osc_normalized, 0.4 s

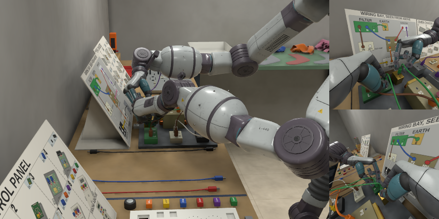R 663 -241 93, -44 54 -72, 77 64 1, 0, tips 22 45 153, 24 72 156, 9 56 79. L 653 -160 67, -8 -59 -80, -99 17 -2, 0, tips 22 -44 153, 24 -70 155, 9 -56 78. Base. Camera 658 1147 582, -4 -94 -34, -100 5 0

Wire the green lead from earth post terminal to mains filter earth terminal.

[-0.005, 0.003, -0.041, 0.000, 0.000, 0.000, 1.00, 0.000, 0.000, 0.000, 0.003, -0.009, -0.002, 0.000, 0.000, 0.000, -0.003, -0.004, -0.043, 0.000, 0.000, 0.000, 0.99, -0.011, -0.001, 0.000, 0.003, 0.011, -0.004, 0.000, 0.000, 0.000, 0.000, 0.000, 0.000]
